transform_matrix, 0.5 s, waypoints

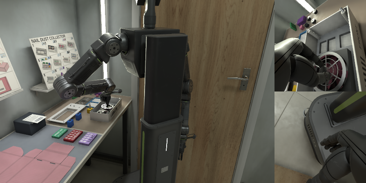R 0 -291 474, 29 -49 -82, -41 71 -57, 81, tips 13 -10 103, 18 89 104, 3 90 105, -11 90 102, -24 88 86. L 316 150 809, -1 8 -100, -98 20 2, 4, tips 14 -28 105, 13 -51 105, 6 -37 53, -9 -36 47, -18 -35 43. Base. Camera -882 588 1400, 81 -46 -36, -48 -88 2
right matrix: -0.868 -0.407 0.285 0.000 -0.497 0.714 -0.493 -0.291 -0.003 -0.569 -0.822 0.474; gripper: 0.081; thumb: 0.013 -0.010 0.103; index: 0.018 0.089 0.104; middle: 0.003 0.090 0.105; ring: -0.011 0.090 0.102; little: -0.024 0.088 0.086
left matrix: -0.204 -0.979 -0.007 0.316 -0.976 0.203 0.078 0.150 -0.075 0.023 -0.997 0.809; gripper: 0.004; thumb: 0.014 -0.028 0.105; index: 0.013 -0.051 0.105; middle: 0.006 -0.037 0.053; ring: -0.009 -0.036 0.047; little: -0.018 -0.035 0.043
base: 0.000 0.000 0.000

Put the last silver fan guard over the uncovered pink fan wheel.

left matrix: -0.204 -0.979 -0.014 0.316 -0.977 0.203 0.064 0.145 -0.060 0.027 -0.998 0.803; gripper: 0.000; thumb: 0.015 -0.037 0.102; index: 0.015 -0.042 0.102
